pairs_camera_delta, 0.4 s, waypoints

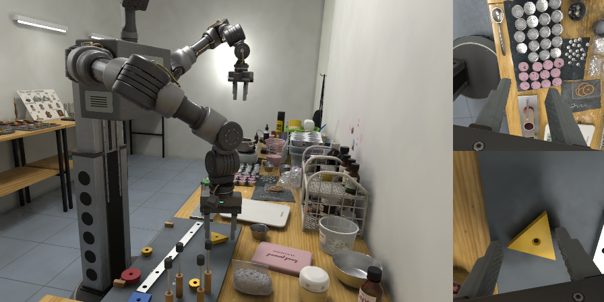R -18 233 848, -3 97 24, -100 -3 -1, 60. L 63 -251 1425, -4 97 24, 87 15 -47, 40. Base. Camera 461, 4 -97 -24

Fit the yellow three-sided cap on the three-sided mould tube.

R: position x=+0 y=+7 z=+2 rotation rx=+0.0 ry=+0.0 rz=-0.1 | L: position x=+0 y=+0 z=+0 rotation rx=+0.0 ry=+0.0 rz=+0.1 | base forward=+0 left=+0 turn_left=+0.0
